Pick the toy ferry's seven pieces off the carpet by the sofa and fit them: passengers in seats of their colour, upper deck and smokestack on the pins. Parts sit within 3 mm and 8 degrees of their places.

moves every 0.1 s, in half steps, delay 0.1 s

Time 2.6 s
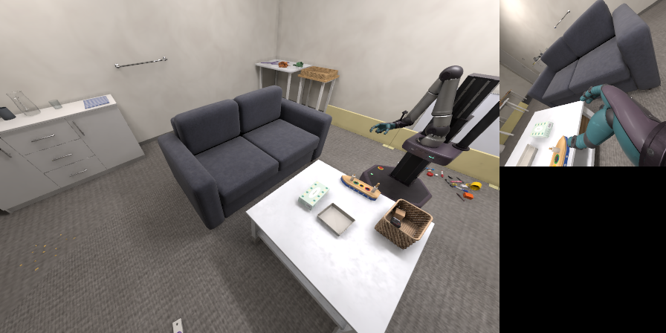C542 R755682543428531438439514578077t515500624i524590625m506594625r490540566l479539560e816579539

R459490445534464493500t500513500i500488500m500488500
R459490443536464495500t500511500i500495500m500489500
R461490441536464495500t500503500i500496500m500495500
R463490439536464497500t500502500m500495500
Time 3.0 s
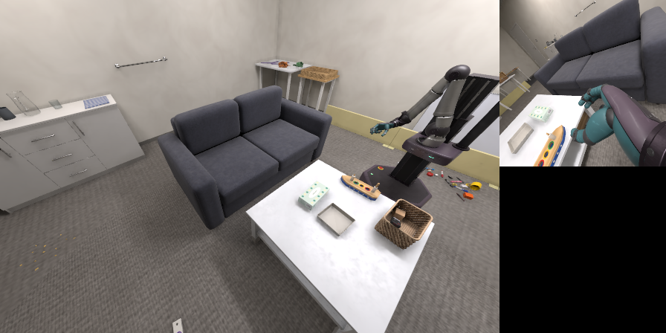C542 R749681534443547433425503566047t515516624i524577625m506579625r490540566l479539560e815576529

R465490437534464499500t500501500i500498500m500498500
R467490435534464501500t501512498i499494499m500494498r500501498l500500498
R469490435534464501500t500505499i500497499m500497499r500500499l501500500
R471490433534464501500t500499500i500501500m500501500r500500501l500500501
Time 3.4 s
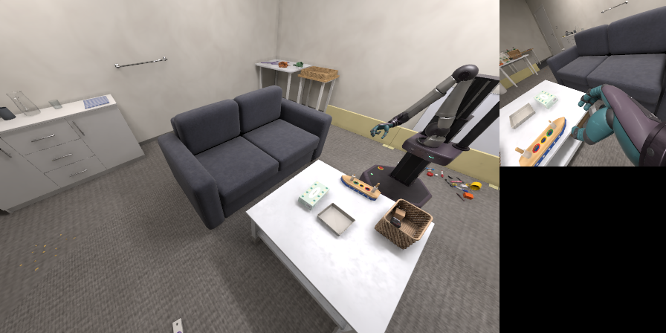C542 R743680524457561433413492549039t515520624i524574625m506574625r490540566l478539559e817575521

R476490431534464503500r500500501
R478490427534464505500
R480490426534462505500
R482492426532462505500
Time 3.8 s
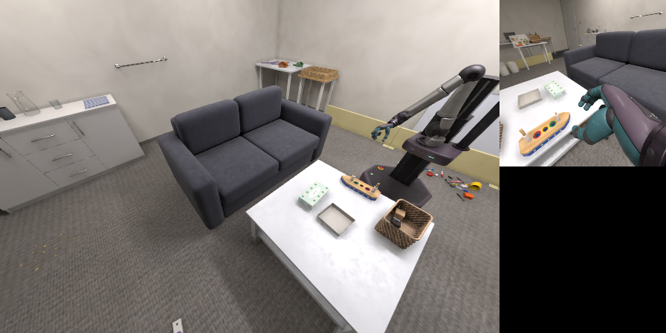C542 R739679513470573439405483527040t515519624i524574625m506575625r490540566l478539560e820574515

R484492426532462507500
R488492424532462509500
R492492422532462509500
R494492420530462511500
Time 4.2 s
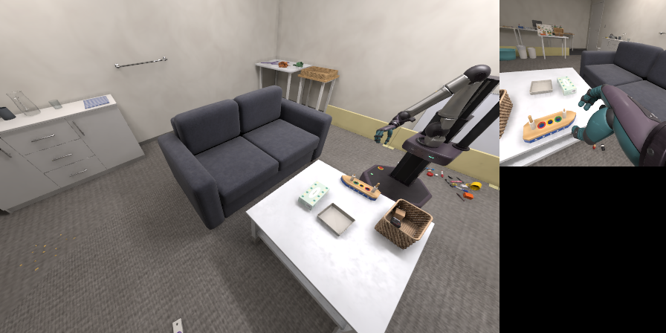C542 R737678501480583448403477502041t515519624i524574625m506575625r490540566l478539560e823573512

R496492420530462511500
R500492420530460511500
R504492420528460511500
R506490418528460513500
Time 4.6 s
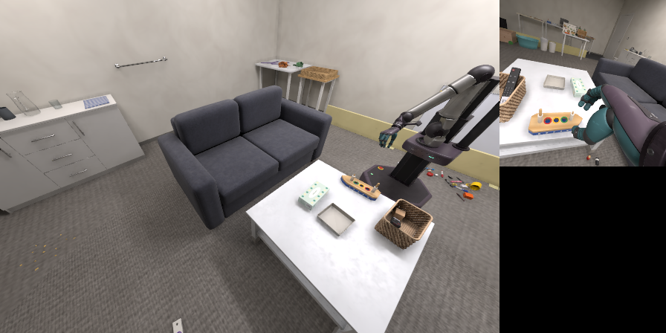C542 R736678488485590460406474476041t515519624i524574625m506575625r490540566l478539560e825573510

R508492418528460513500
R512492416528460515500
R514492418526460515500
R518492418524460515500
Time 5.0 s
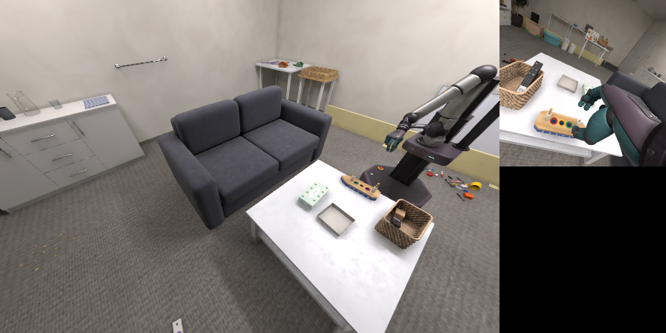C542 R737676475487595472417474451041t515519624i524574625m506575625r490540566l478539560e827573509

R522494418524460517500
R526494419524460517500
R530494419524458517500
R532494419524458517500
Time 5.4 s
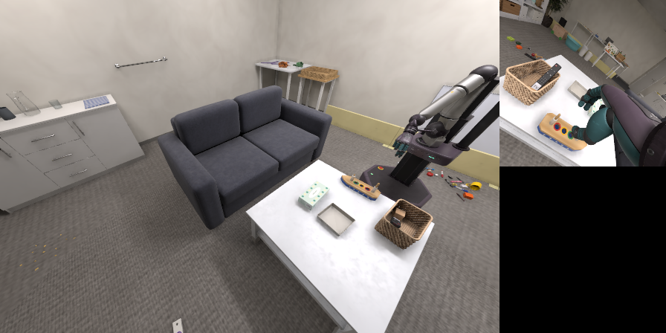C542 R740676461483597482433475430041t515519624i524574625m506575625r490540566l478539560e828573509

R534492421522458516500
R538494421520458516500
R540494423520458518500
R544494423520458518500
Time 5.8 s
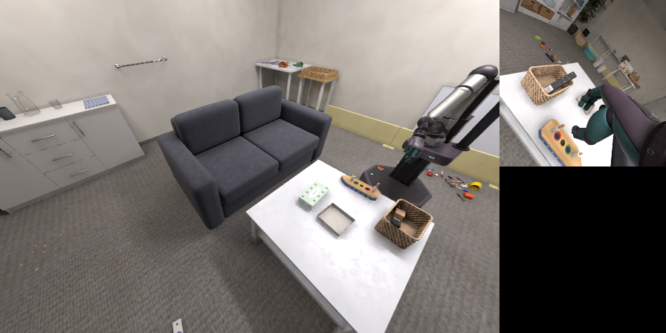C542 R746675446476597491457481412041t515519624i524575625m506575625r490540566l478539560e827573509

R548494425520458518500
R550492427518458518500
R552494429518456518500
R556494429518456518500
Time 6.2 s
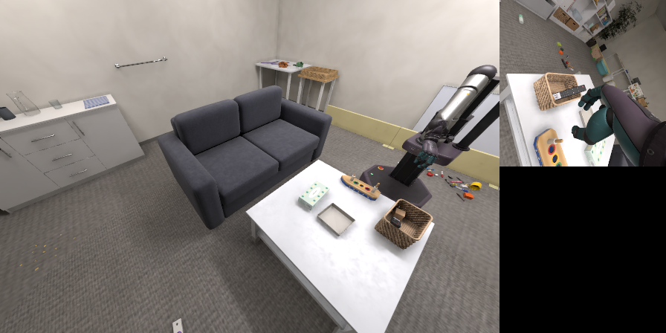C542 R753674436469595495478487403041t515519624i524575625m506575625r490540566l478539560e826573509

R558494431518456518500
R562494433516456518500
R563494435514456520500
R565494437514456520500
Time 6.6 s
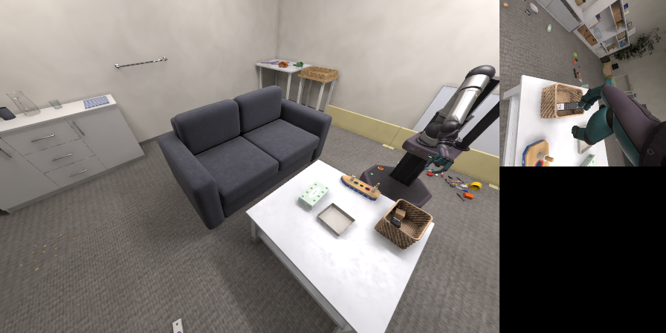C542 R762673424460592495504497400041t515519624i524575625m506575625r490540566l478539560e824573508

R567494442514456518500
R563494445512460518500
R559496453512464516500
R545498467508472512500
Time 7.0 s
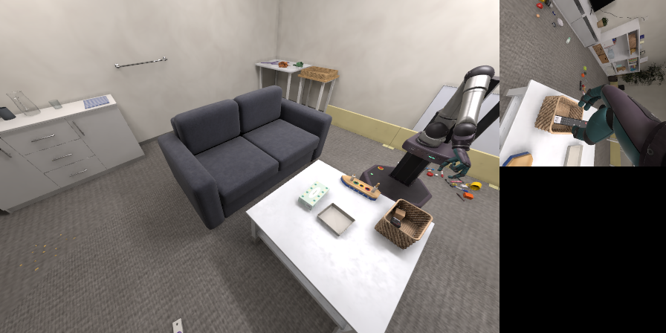C542 R772672414452587491528506404041t515519624i524575625m506575625r490540566l478539560e821573507

R526498483
hold
hold
hold
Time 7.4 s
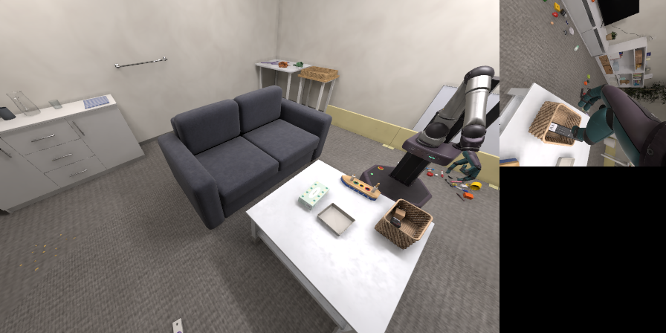C542 R778672409448585488539511409041t515519624i524575625m506575625r490540566l478539560e820573506

hold
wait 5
R500504502
R500512502e502514500
R500524502e504528500
